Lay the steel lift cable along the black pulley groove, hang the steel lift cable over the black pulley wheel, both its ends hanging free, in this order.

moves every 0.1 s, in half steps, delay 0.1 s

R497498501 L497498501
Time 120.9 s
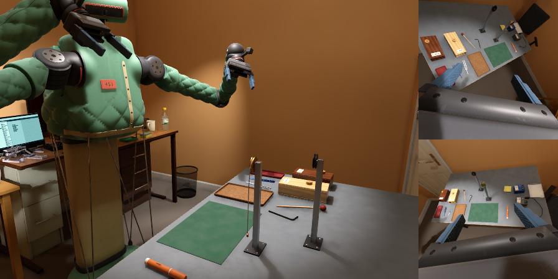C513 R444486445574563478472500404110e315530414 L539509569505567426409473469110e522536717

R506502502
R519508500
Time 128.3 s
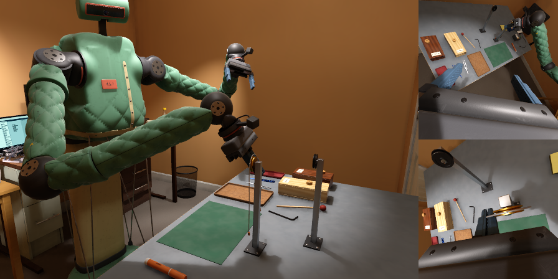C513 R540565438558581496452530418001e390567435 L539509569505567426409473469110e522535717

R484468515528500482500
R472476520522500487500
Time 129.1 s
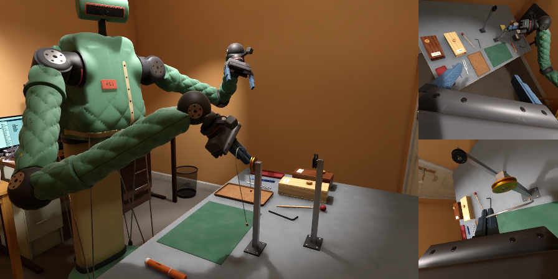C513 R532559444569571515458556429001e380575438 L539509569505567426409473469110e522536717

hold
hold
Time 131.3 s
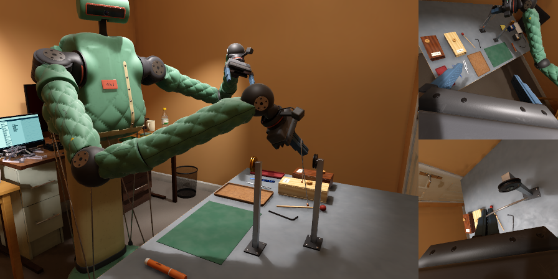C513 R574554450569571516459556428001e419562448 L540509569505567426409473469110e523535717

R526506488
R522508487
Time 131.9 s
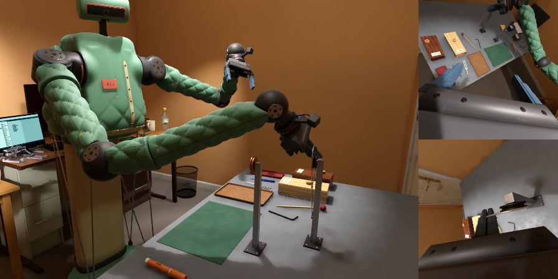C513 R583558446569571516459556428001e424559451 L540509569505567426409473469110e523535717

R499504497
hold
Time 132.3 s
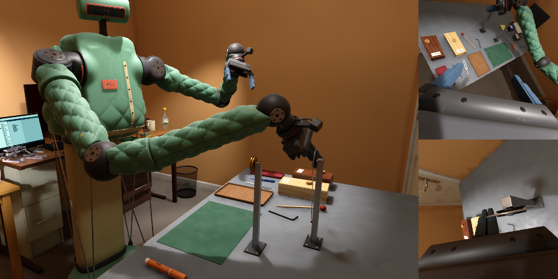C513 R584560446569571515459556428001e425559451 L540509569505567426409473469110e523535717

hold
hold
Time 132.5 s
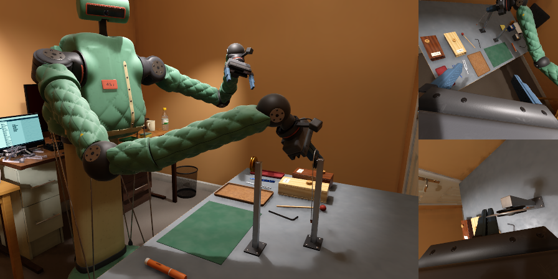C513 R584560446569571515459556428001e425559451 L539509569505567426409473469110e523535717

R498502499
R498506499497500501500
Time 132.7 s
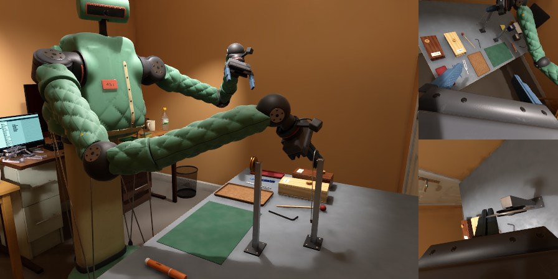C513 R584560446569571515459556428001e425559451 L540509569505567426409473469110e523535717

R496512499492500505500e517494512
R495514496487500508500
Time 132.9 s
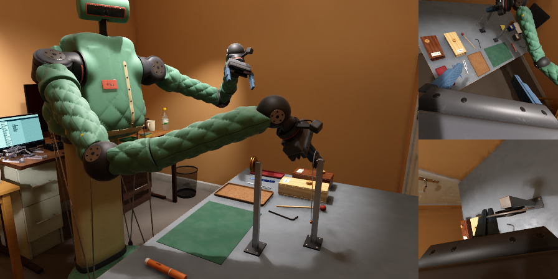C513 R584562446569571515458555428001e425559451 L540509569505567426409473469110e523535717

R495518496481500510500
R494518494476500513500
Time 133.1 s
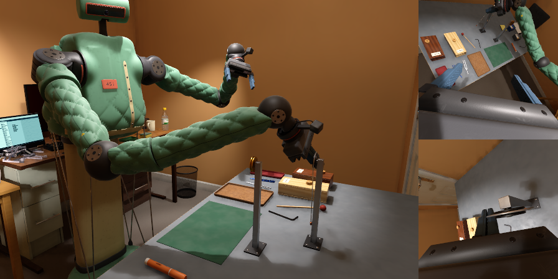C513 R584564446566574511457550425001e426559452 L540509569505567426409473469110e522535717

R491518490473500516500
R490516488471500515500
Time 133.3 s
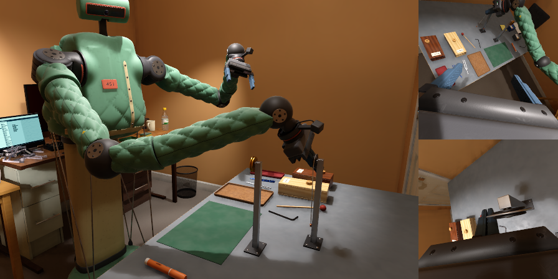C513 R583566445563578505455541421001e426557451 L540509569505567426409473469110e522535717

R490514488470500517500
R488512487470500517500
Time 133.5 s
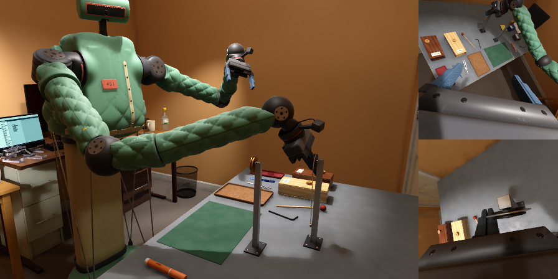C513 R583568443558581496453530417001e427554450 L540509569505567426409473469110e522535717

R489504490476500515500
R492504493483500511500
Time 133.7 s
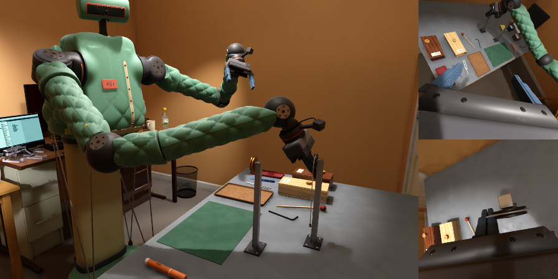C513 R582570442553584486451517414001e428552449 L540509569505567426409473469110e522535717

R495500496490500505500
hold
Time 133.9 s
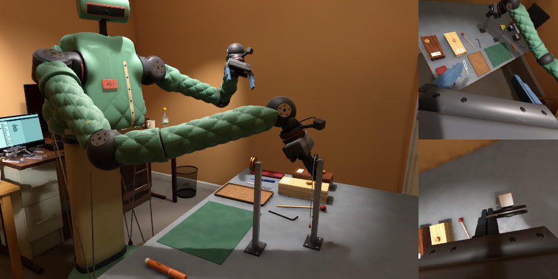C513 R581571441549585481451509413001e429550449 L540509569505567426409473469110e522535717

R496496501500500500500
hold
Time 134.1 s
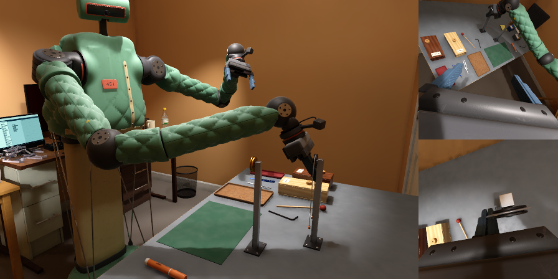C513 R581571441549585479451507413001e429550449 L540509569505567426409473469110e522535717

hold
hold
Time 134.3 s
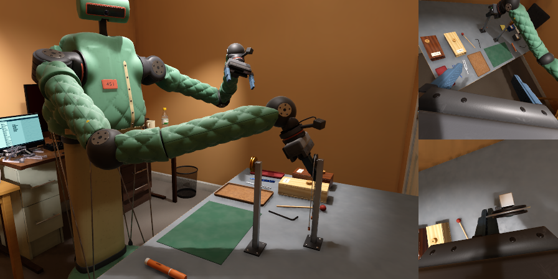C513 R581571441549585479451507413001e429549449 L539509569505567426409473469110e522535717

hold
hold
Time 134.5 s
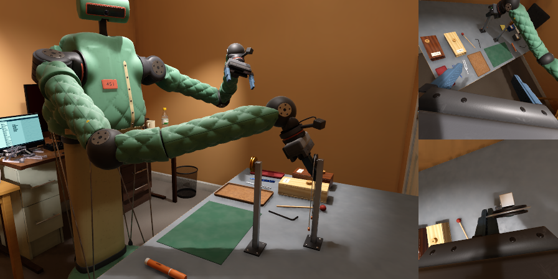C513 R581571441548585479451507413001e429549449 L540509569505567426409473469110e522535717

hold
R496496499500500500516
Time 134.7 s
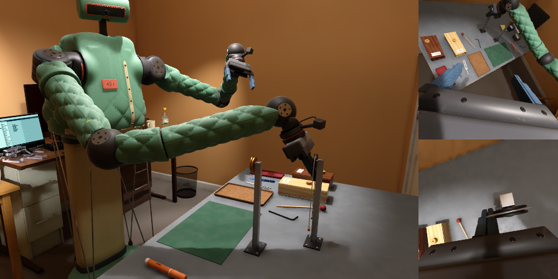C513 R581571441548585479451507413001e429549449 L540509569505567426409473469110e522535717

hold
hold
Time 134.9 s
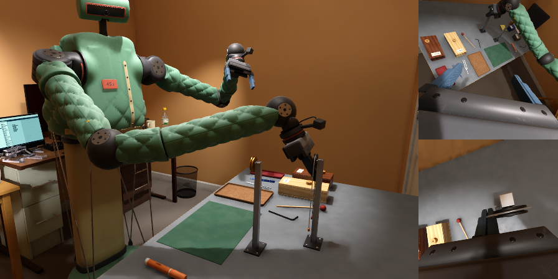C513 R581571441548585479451507413005e429549449 L540509569505567426409473469110e522535717

hold
hold
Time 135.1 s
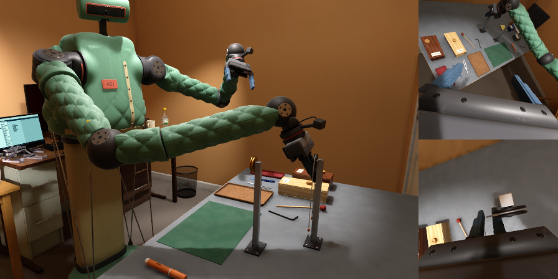C513 R581571441548585479451507413017e429549449 L540509569505567426409473469110e522535717

hold
R492494504
R484488509
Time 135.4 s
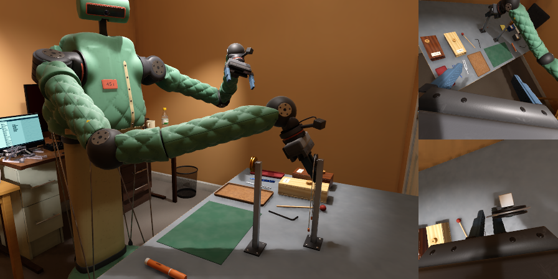C513 R581571441548585479451507413017e429549449 L540509569505567426409473469110e522535717

R476480515
R470470519
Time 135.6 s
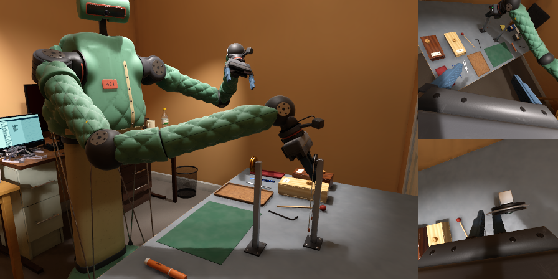C513 R580570442548585479451507413017e428550448 L540509569505567426409473469110e522535717

R466460524
R463452525
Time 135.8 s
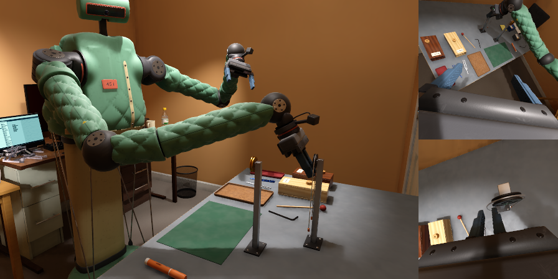C513 R577568444549585479451507413017e426550447 L540509569505567426409473469110e522535717

R463440527e499496496
R465432528500500500540
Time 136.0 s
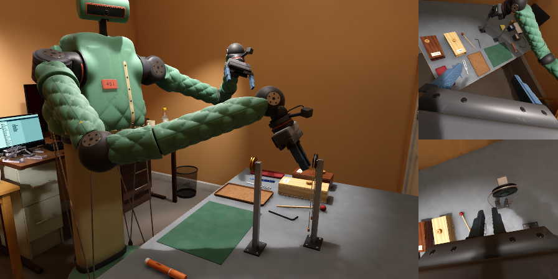C513 R573563447549585479451507413017e424550445 L539509569505567426409473469110e522535717

R467428526500500500540
R471428521502500501540
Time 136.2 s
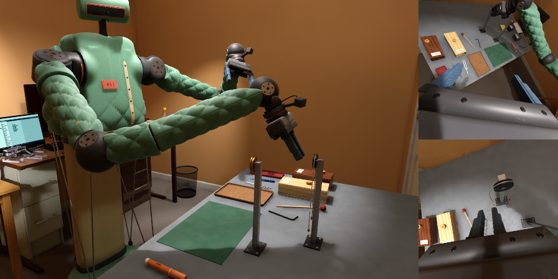C513 R569556450549585479451507413019e423550444 L539509569505567426409473469110e523535717

R479446516502500501539
R488462510
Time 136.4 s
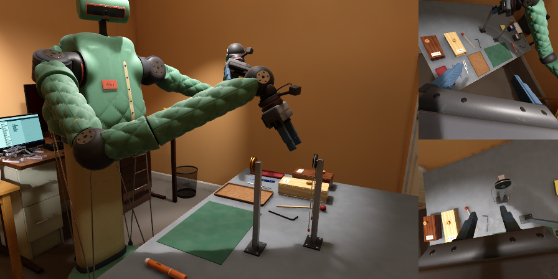C513 R566548452549585479451507413057e423547442 L539509569505567426409473469110e523535717

R494480504
hold
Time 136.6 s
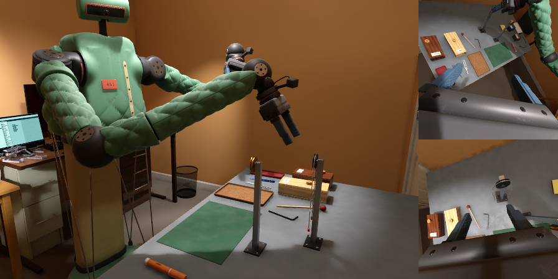C513 R565544453549585479451507413080e423546442 L539509569505567426409473469110e523535717

R496498501
hold
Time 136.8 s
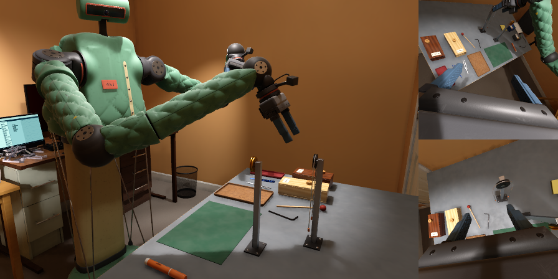C513 R565544454549585480451507413080e423545442 L540509569505567426409473469110e523535717

hold
hold
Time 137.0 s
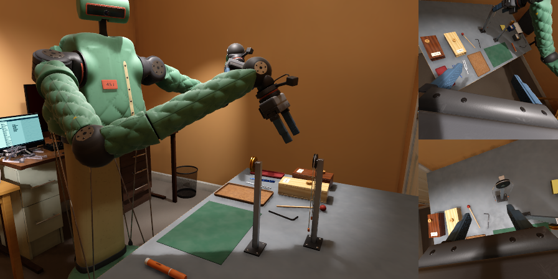C513 R565544454548585480451507413080e423545441 L540509569505567426409473469110e523535717

hold
hold
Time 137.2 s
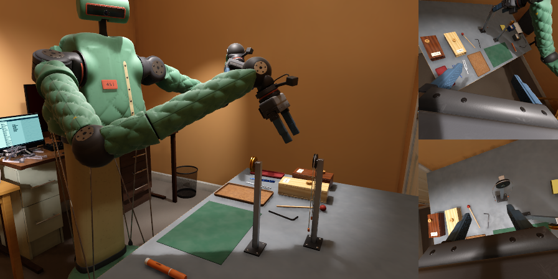C513 R565544454549585480451507413080e423545441 L539509569505567426409473469110e523535717

hold
hold
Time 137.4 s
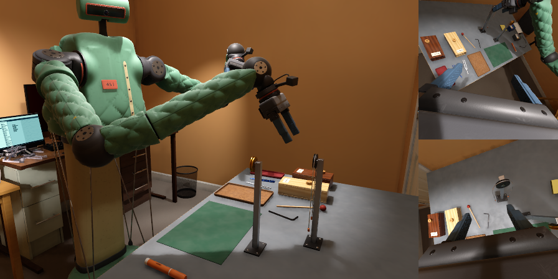C513 R565544454548585480451507413080e423545441 L539509569505567426409473469110e523535717

done
